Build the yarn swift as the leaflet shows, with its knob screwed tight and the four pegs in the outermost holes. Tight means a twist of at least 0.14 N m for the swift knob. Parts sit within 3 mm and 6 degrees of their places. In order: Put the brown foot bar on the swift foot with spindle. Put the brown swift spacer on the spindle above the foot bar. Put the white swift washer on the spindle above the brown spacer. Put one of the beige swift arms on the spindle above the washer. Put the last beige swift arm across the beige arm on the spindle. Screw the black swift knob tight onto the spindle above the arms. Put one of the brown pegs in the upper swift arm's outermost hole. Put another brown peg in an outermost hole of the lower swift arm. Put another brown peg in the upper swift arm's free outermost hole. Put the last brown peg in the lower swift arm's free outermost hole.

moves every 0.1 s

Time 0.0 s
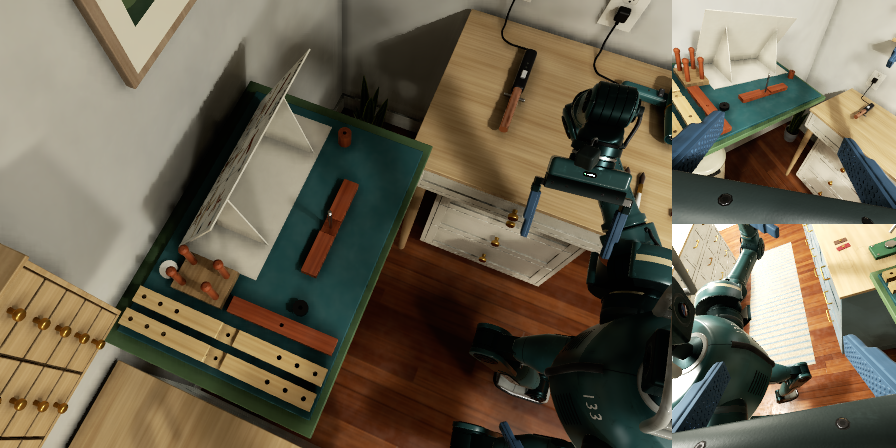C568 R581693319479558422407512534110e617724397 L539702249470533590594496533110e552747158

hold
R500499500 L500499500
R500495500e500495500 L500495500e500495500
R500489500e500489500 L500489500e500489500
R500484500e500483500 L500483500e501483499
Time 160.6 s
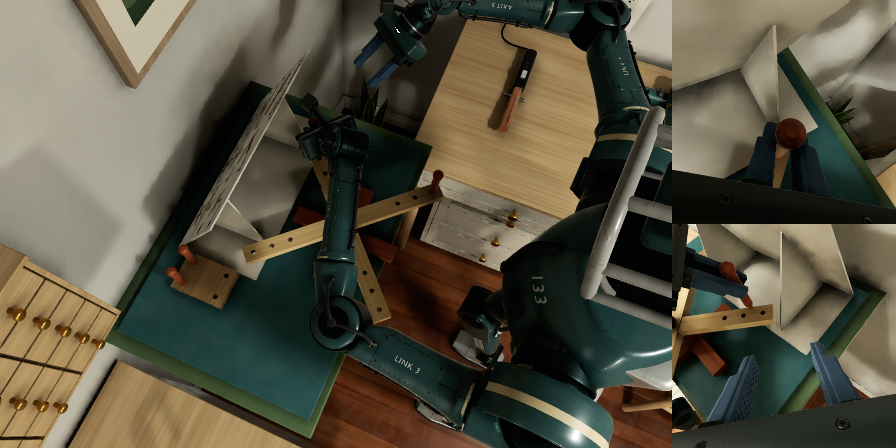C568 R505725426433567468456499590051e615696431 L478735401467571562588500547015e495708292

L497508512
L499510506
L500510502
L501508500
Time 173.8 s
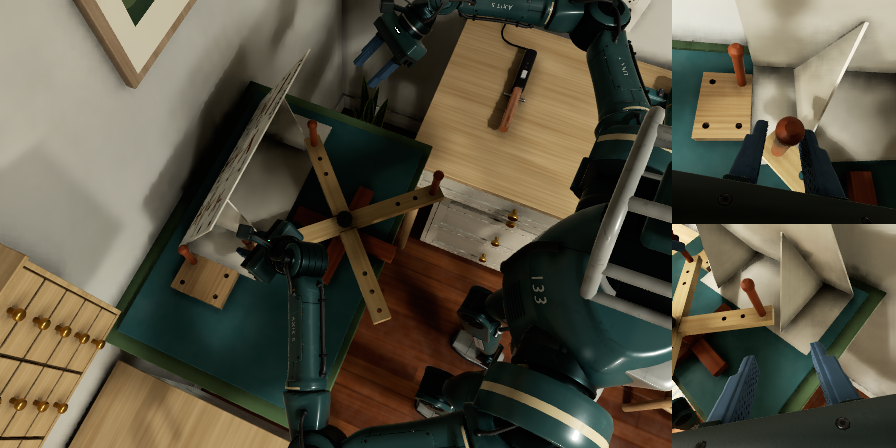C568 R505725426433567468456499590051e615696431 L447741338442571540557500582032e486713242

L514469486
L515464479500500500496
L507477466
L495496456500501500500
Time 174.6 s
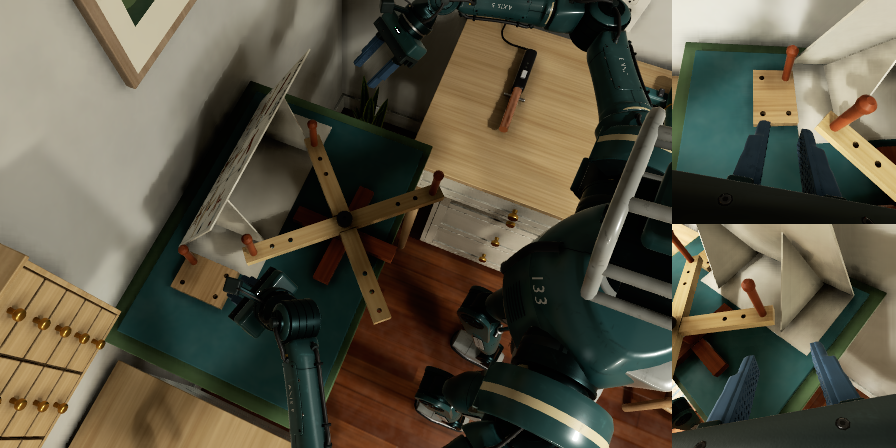C568 R505725426433567468456499590051e615696431 L444735313444570543561500579028e492708218

L461525522500508500500
L463523529500507500500
L468520530499506500500
L473516527500506500500
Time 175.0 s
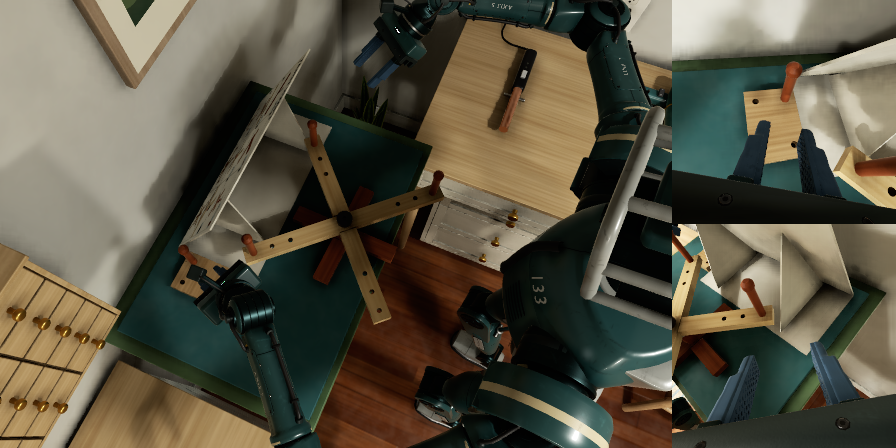C568 R505725426433567468456499590051e615696431 L428745323449571549569500572028e489712229

L479512522500505500500
L485509515
L493504509
hold
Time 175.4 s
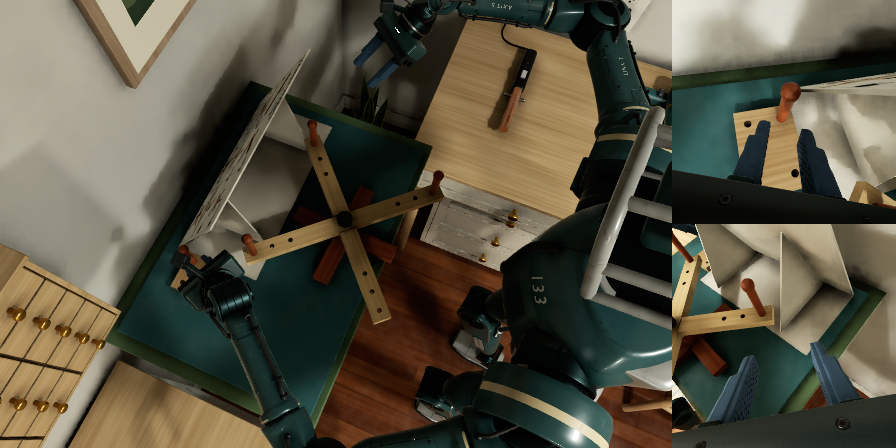C568 R505725426433567468456499590051e615696431 L421748329451571551572500569028e487713237

hold
hold
L496508504500501500500
L491516510
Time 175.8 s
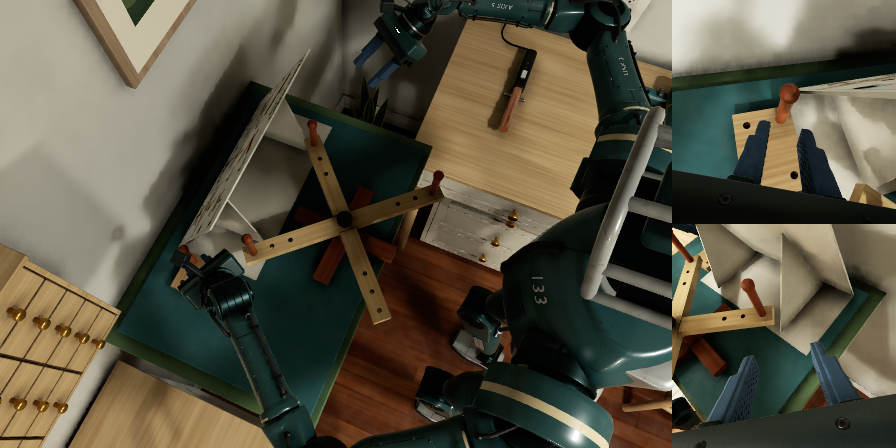C568 R505725426433567468456499590051e615696431 L420749330451571551572500569028e487714238

L488523514
L487524515
L489521513
L491517510500500500500
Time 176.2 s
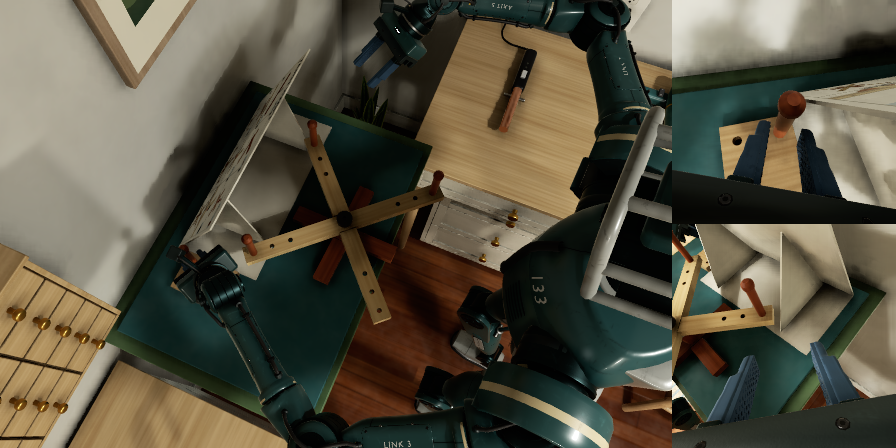C568 R505725426433567468456499590051e615696431 L415758336451571551573500569028e486717248

L493514508
L494512507
L497507504
hold
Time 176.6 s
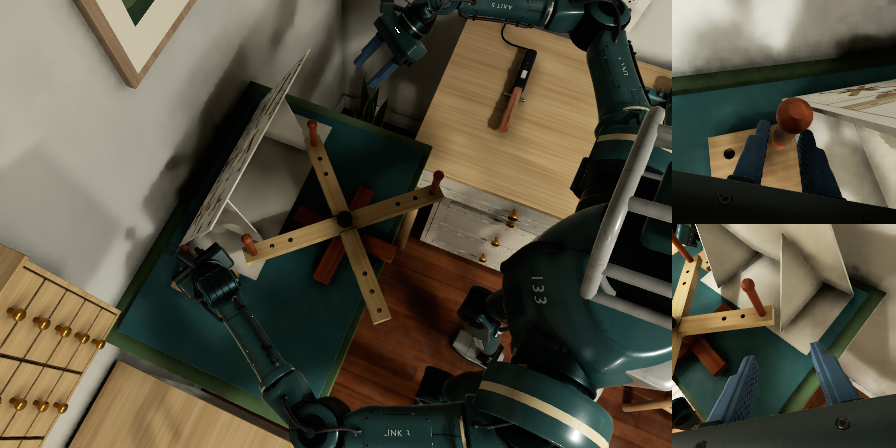C568 R505725426433567468456499590051e615696431 L412763339451571551573500569028e487719253

hold
L500499500500500500472
hold
hold
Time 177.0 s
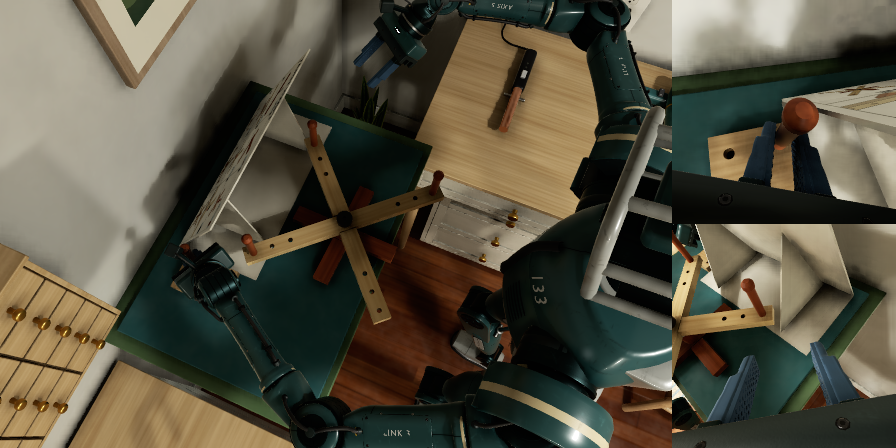C568 R505725426433567468456499590051e615696431 L412763338451571551573500569016e487719253

hold
hold
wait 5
L500495501
L500491501
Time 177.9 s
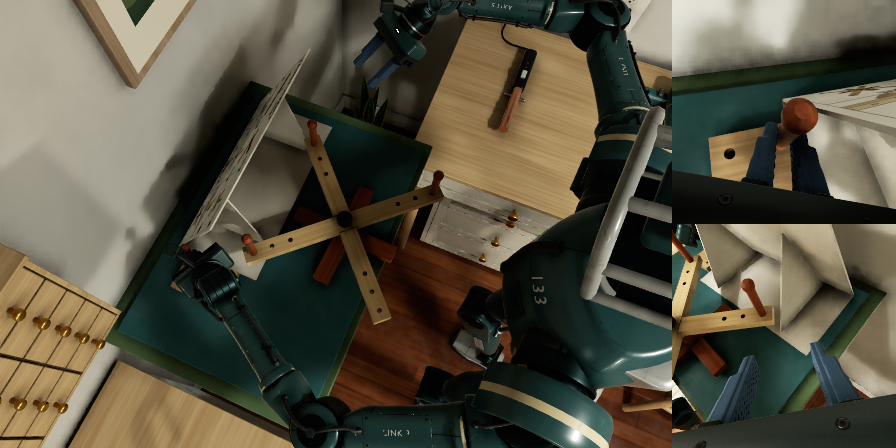C568 R505725426433567468456499590051e615696431 L412763338451571551573500569015e487718253

L500487501
L500488501
L500492501
L501496498
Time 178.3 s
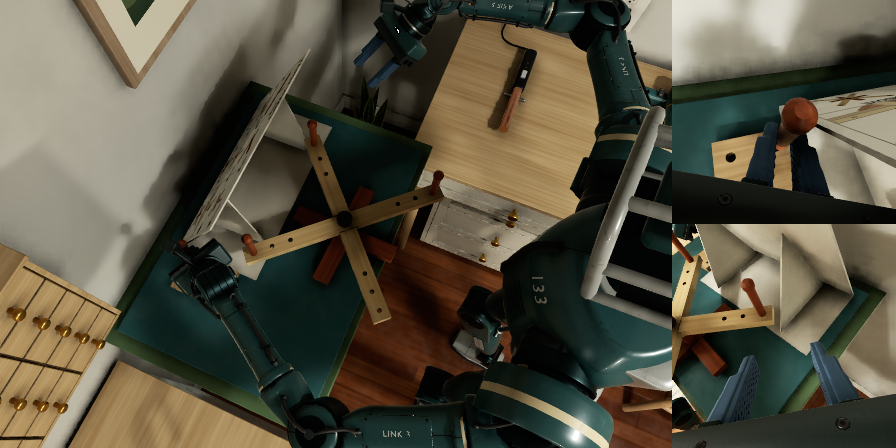C568 R505725426433567468456499590051e615696431 L412758339451571551573500569015e486717252

L505494493
L511489486e499494476
L519483477
L525479471500501500500
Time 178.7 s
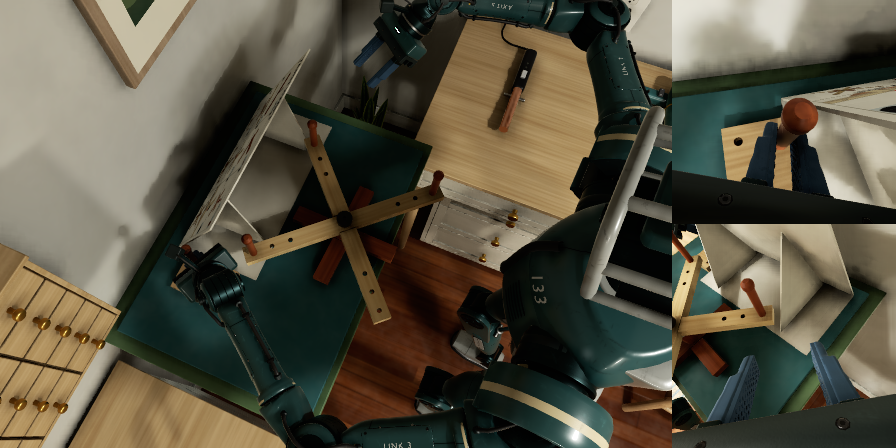C568 R505725426433567467456499590051e615696431 L417754334451571551573500569015e486715243

L528477468501502499500
L531476469501503499500
L536478475500505499500
L542480482500508500500
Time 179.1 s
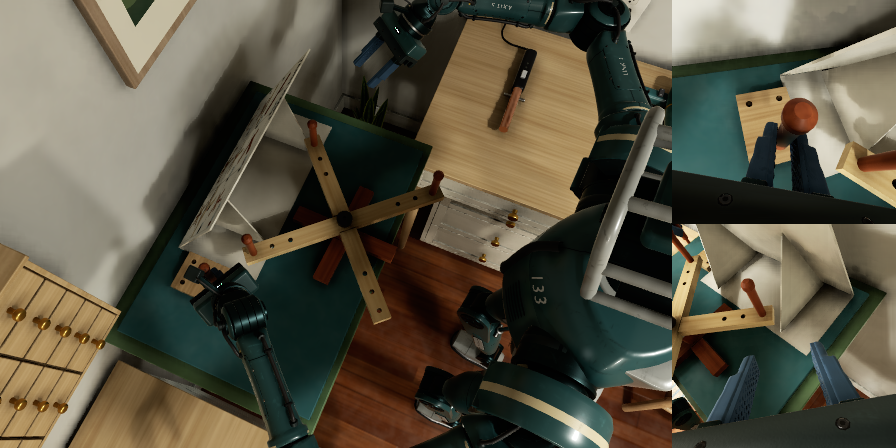C568 R505725426433567467456499590051e615696431 L431744322454570554576500565015e490711225

L547486493500510499500
L550490501500511499500
L551493508500512499500
L551494511500512500500
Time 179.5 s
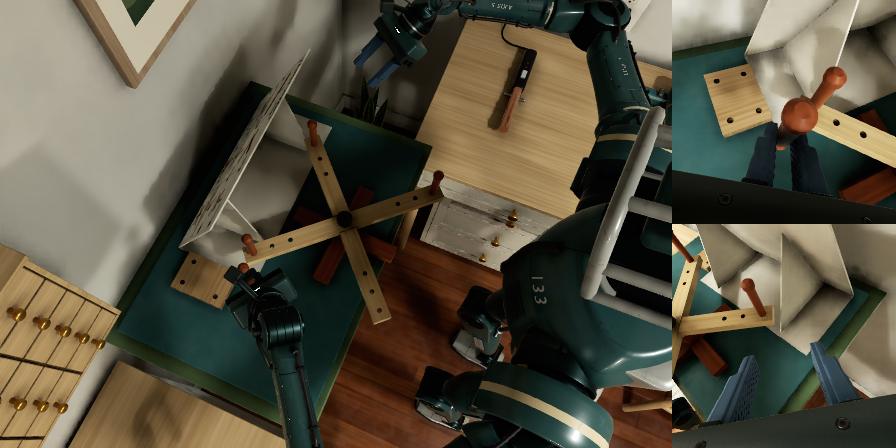C568 R505725426433567467456499590051e615696431 L451739322462570560585500553015e493709217

L546495512500511500500
L538496510500509499500
L529497508500507499500
L520498505500505500500
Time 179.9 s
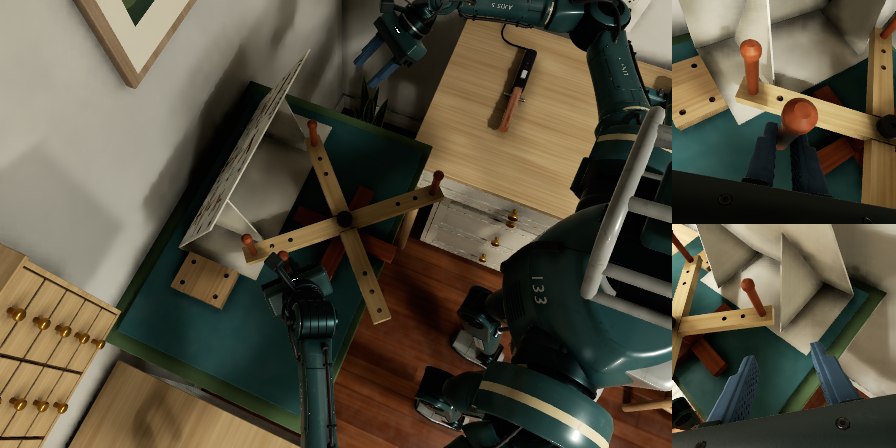C568 R505725426433567468456499590051e615696431 L468738326471570565591500541015e493709217

L510499503
hold
L500500500
hold
hold
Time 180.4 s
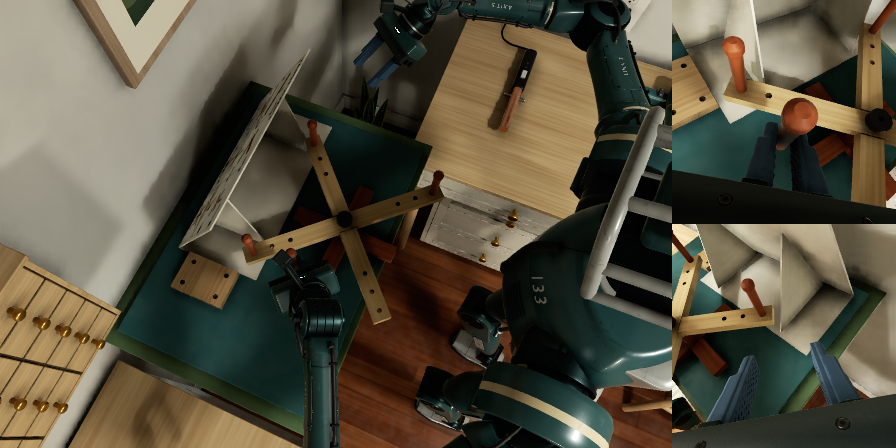C568 R505725426433567468456499590051e615696431 L471737327472570565592500539015e493709217

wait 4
B496500500
B484498500
B469496500
B454495499
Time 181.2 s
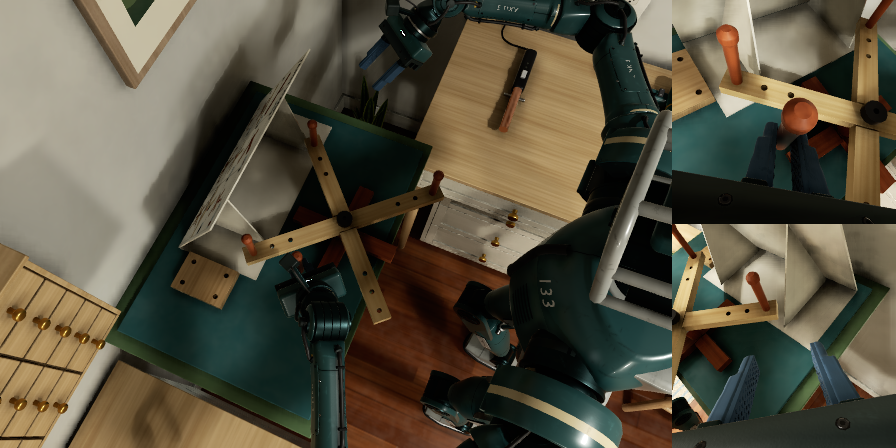C568 R510726424433567467456500590051e621696429 L475738325473571565592499539015e499709215

B446495499
B442494499
L500500499 B447494500
B456495499
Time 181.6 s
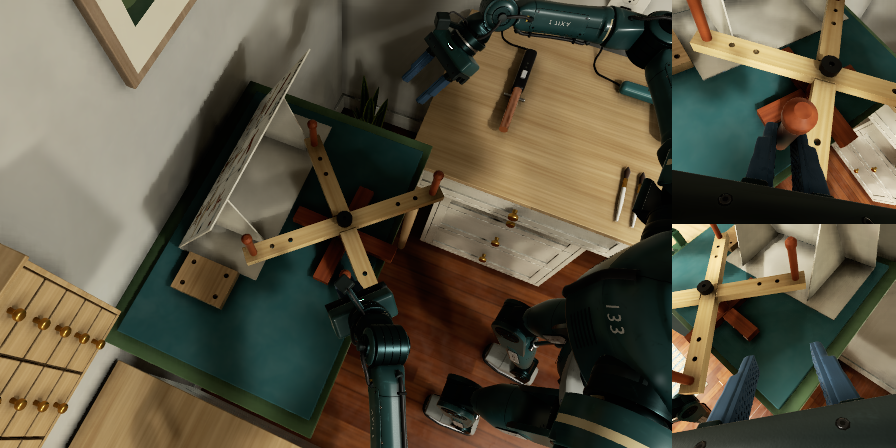C568 R532725415433567468456499590051e643696420 L498737316472570565592500539015e520709206

B471497499
B487499500
hold
hold
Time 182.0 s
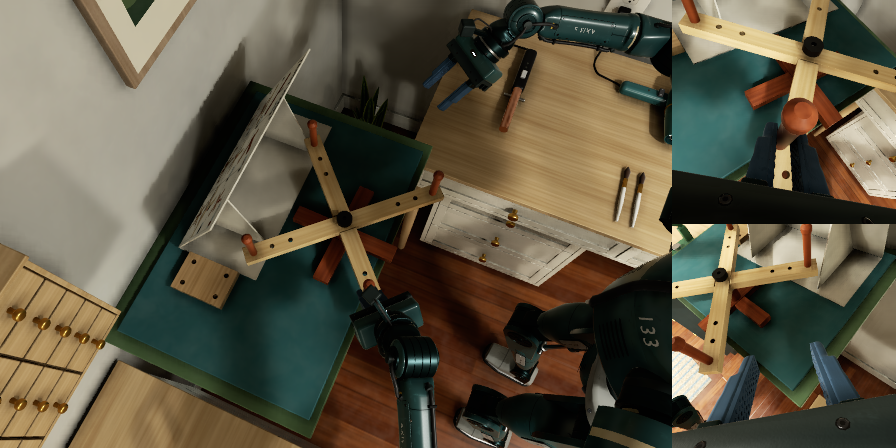C568 R540725412433567468456499590051e650696417 L505737313472570565592500539015e527709203

hold
hold
hold
hold
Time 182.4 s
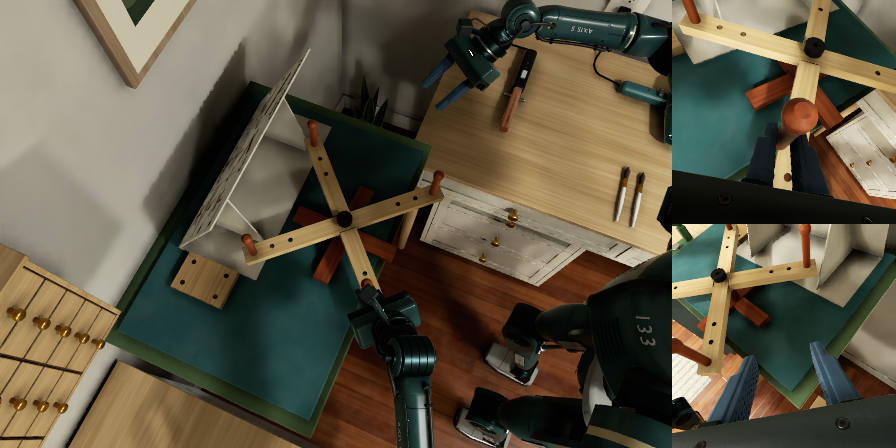C568 R539725412433567468456499590051e650696417 L505737313472570565592500539015e527709203

L506503495
L513506490
L518508487
L517509488
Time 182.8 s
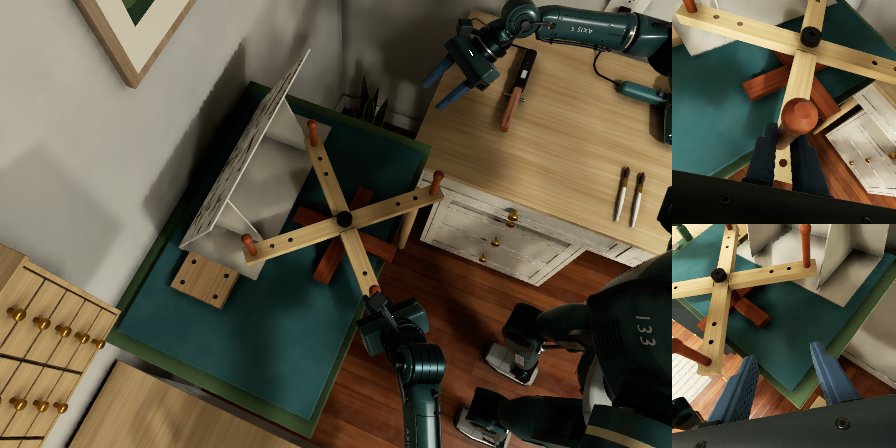C568 R539725412433567468456499590051e650696417 L509739310472570565592500539015e529709200

L512510491
L506511495
L502511498
L500509500
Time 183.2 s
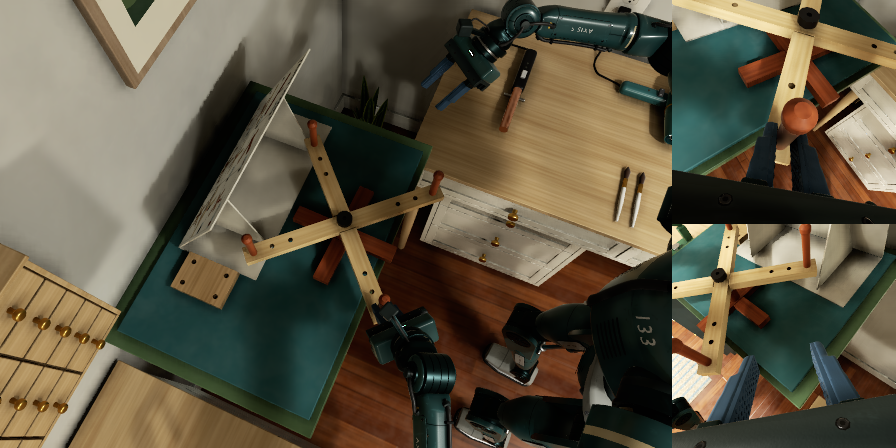C568 R539725412433567468456499590051e650696417 L513744307472571565592500539015e531710197

L500505501
L500503501
L500501501
L499501502
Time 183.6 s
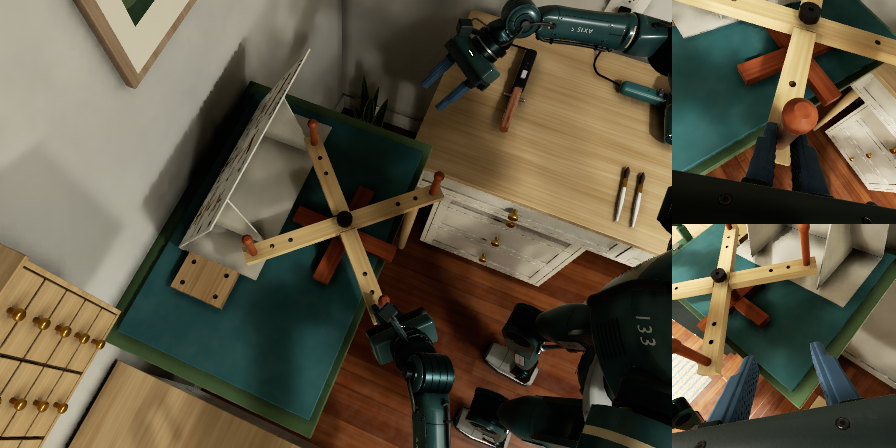C568 R539725412433567468456499590051e650696417 L513745308472571565592500539015e531710197

hold
L499500501
L500500501
L500500502
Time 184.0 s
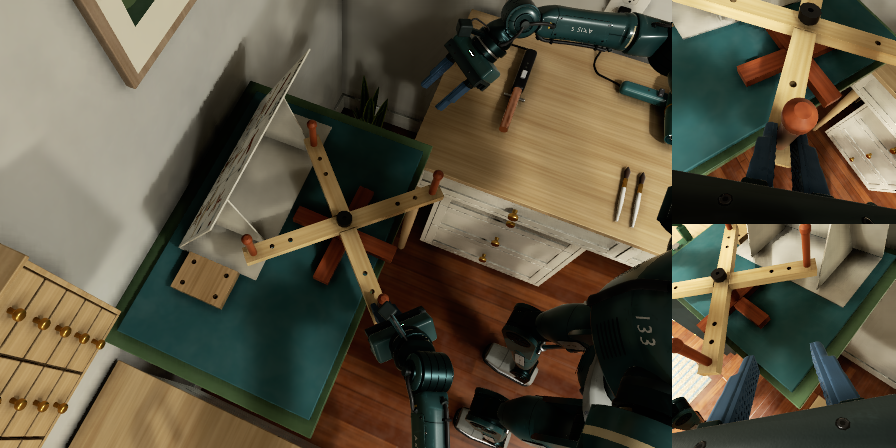C568 R539725412433567468456499590051e650696417 L512745308472571565592500539015e531711198

hold
L499500501
hold
L500500500
L500501499
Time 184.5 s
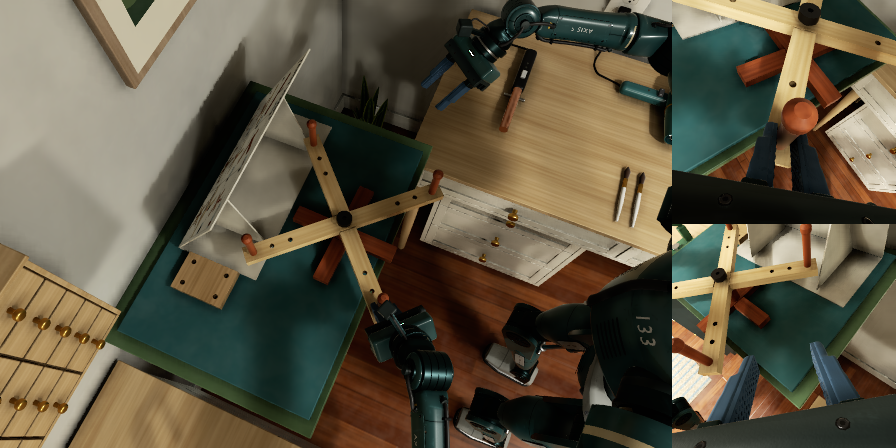C568 R539725412433567468456499590051e650696417 L512746309472571565592500539015e530711198

hold
L500501499
hold
hold
L500502499
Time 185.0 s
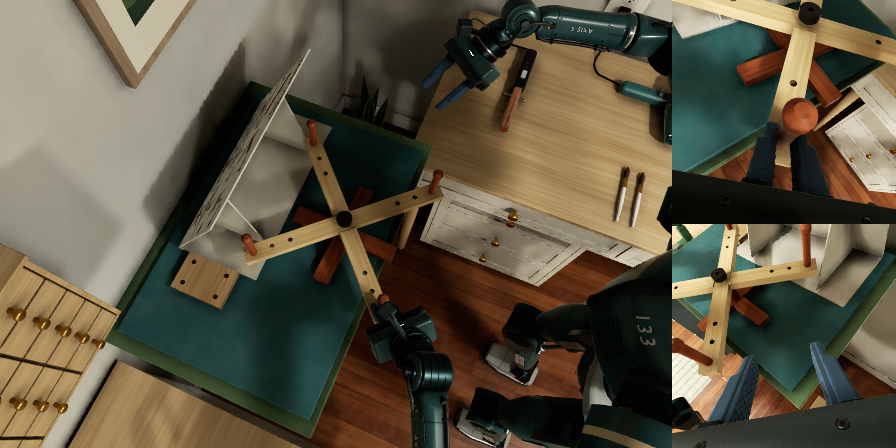C568 R539725412433567468456499590051e650696417 L512746308472570565592500539015e531711198

L499504499
L499506499
L499505500
L499503500
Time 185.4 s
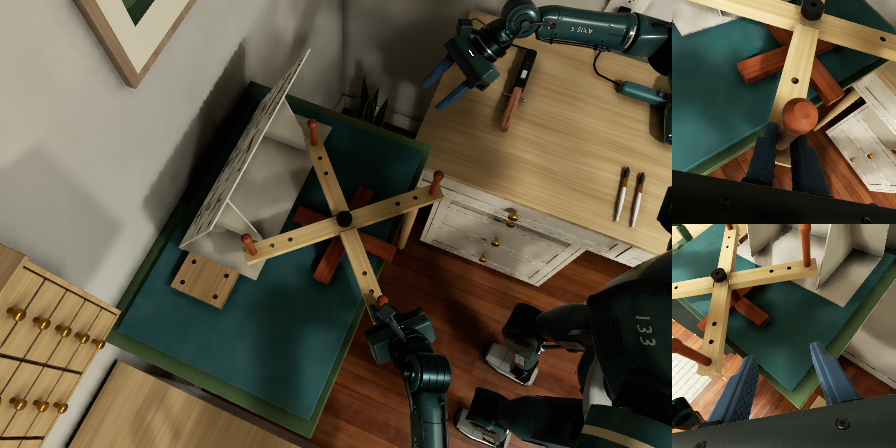C568 R539725412433567468456499590051e650696417 L512748308472570565592500539015e531711197

L500501500500500500518
hold
hold
hold
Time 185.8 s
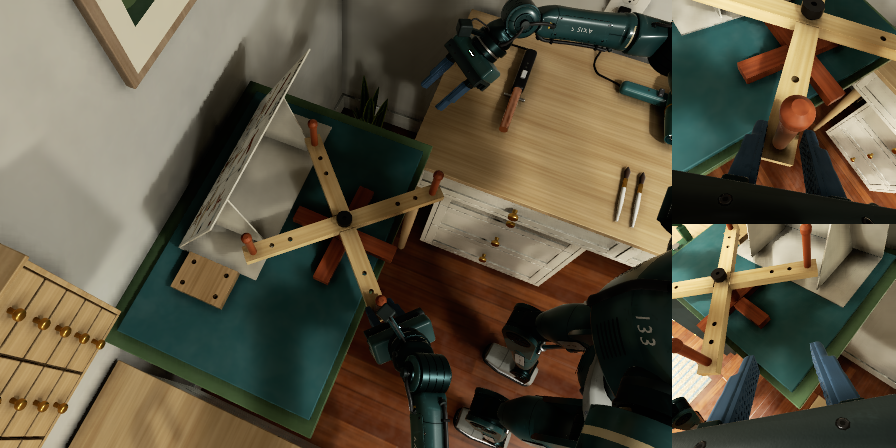C568 R539725412433567468456499590051e650696417 L512748308472570565592500539033e531712197

L500498499
L501491495
L503482490
L506471484
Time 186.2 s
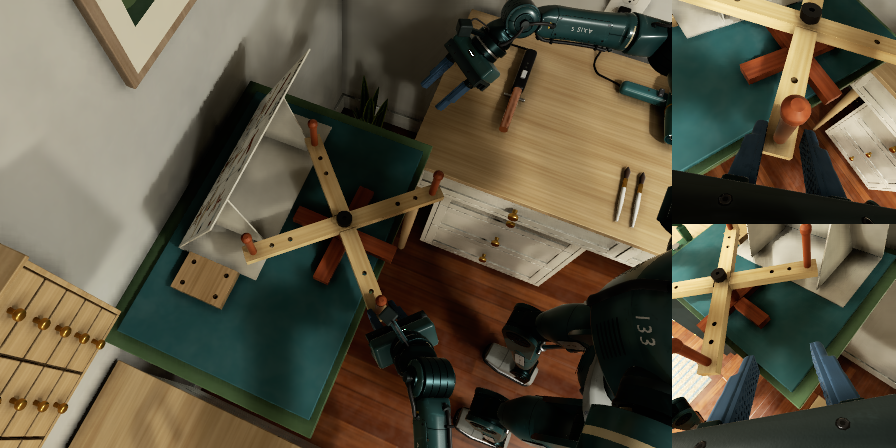C568 R539725412433567468456499590051e650696417 L513743305472570565592500539033e532709195

L507462478500500500527
L505458475
L502459474
L500463475
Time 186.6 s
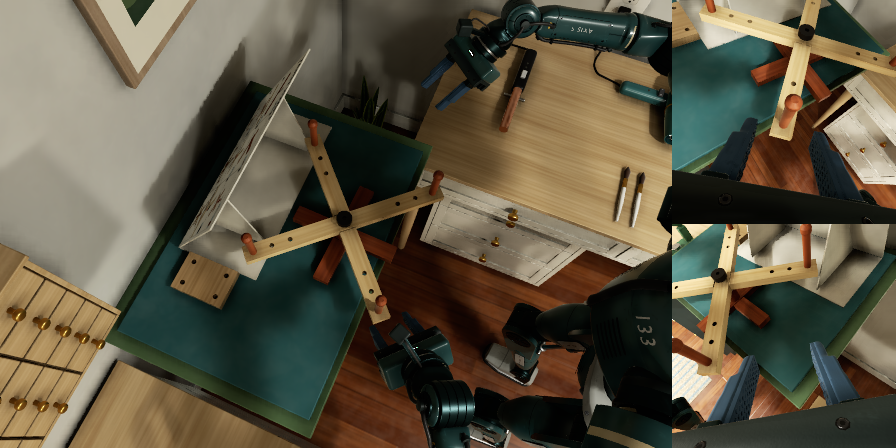C568 R539725412433567468456499590051e650696417 L515726295472570565592500539056e537700186

L499469478
L498477484
L498484489
L499492495
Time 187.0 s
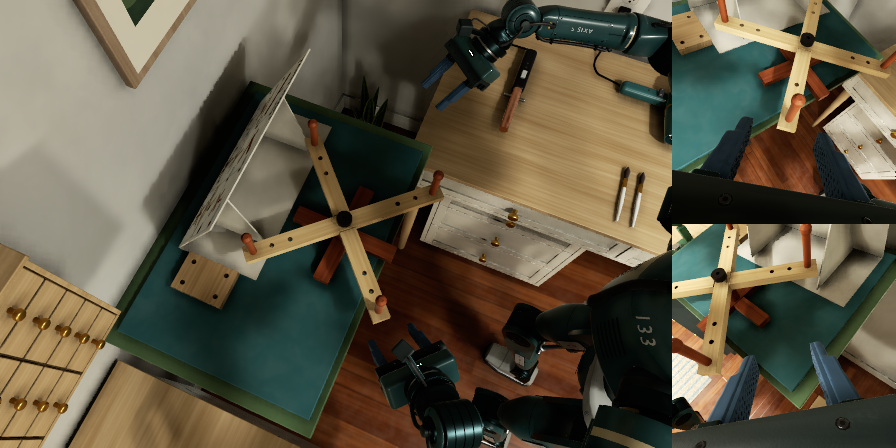C568 R539725412433567468456499590051e650696417 L515717288472570566592500539060e543696181

hold
L500500500
hold
hold
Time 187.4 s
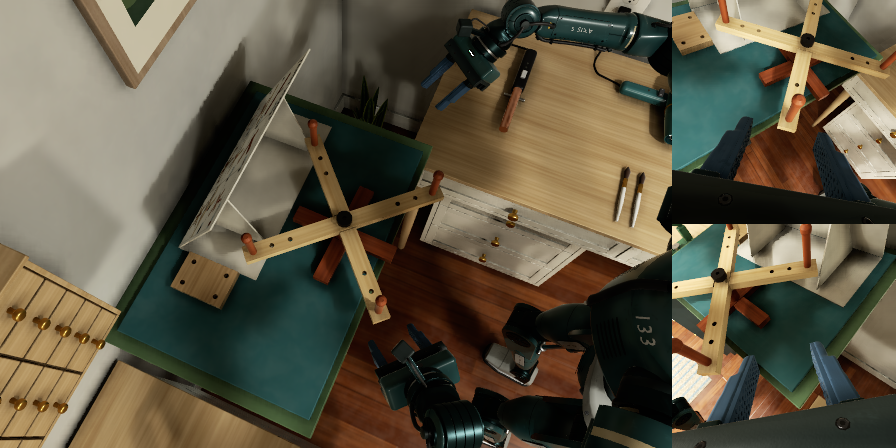C568 R539725412433567468456499590051e650696417 L515717288472570565592500539060e543695180

hold
hold
hold
hold
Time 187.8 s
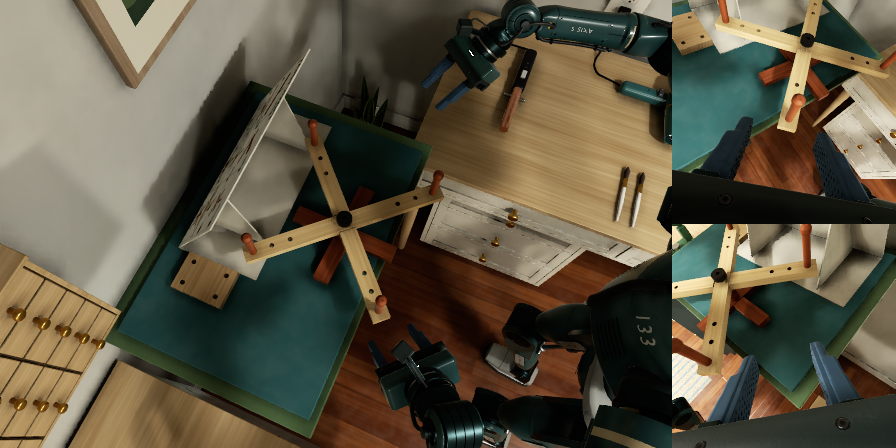C568 R539725412433567468456499590051e650696417 L515717288472570565592500539060e543695180

done
